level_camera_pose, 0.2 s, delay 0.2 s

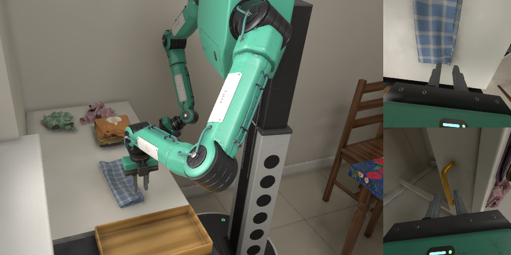R -124 915 1526, -80 60 3, -59 -77 -24, 29. L -121 795 993, 1 100 1, 93 -1 38, 25. Base. Camera 1633, 3 49 87, 100 -7 0
R469729632420560503441423476029 L470699498501600501593499538025 B500500500

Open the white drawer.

R464732632420560504440423476029
